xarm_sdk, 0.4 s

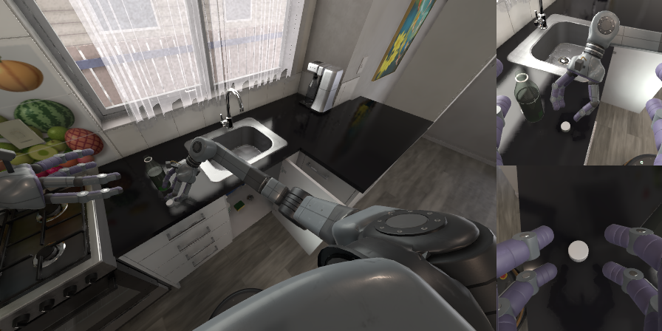R 662 83 982, 0 70 -71, 100 0 0, 51, tips 22 -35 176, 22 35 176, -22 35 176, -22 -35 176. L 590 198 1256, 41 -83 -39, -89 -46 5, 151, tips 22 88 176, 22 -88 176, -22 -88 176, -22 88 176. Camera 122 -36 1606, 62 -31 -72, -45 -89 0
right.set_servo_cartesian([661.8, 82.7, 981.7, 179.8, -44.8, 90.3])
right.set_gripper_position(287)
right.move_thumb(22.1, -34.7, 175.8)
right.move_index(22.1, 35.5, 175.5)
right.move_middle(-22.1, 35.5, 175.5)
right.move_ring(-22.1, -35.4, 175.5)
left.set_servo_cartesian([589.8, 198.0, 1255.8, 172.7, -66.7, -55.9])
left.set_gripper_position(850)
left.move_thumb(22.1, 87.6, 175.9)
left.move_index(22.1, -87.7, 175.8)
left.move_middle(-22.1, -87.7, 175.8)
left.move_ring(-22.1, 87.7, 175.8)

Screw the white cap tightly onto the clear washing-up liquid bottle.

right.set_servo_cartesian([659.1, 114.1, 946.8, 179.8, -44.8, 90.3])
right.set_gripper_position(229)
right.move_thumb(22.1, -32.7, 176.4)
right.move_index(22.1, 31.8, 176.1)
right.move_middle(-22.1, 31.8, 176.1)
right.move_ring(-22.1, -31.8, 176.2)
left.set_servo_cartesian([589.7, 198.1, 1255.9, 172.7, -66.8, -55.9])
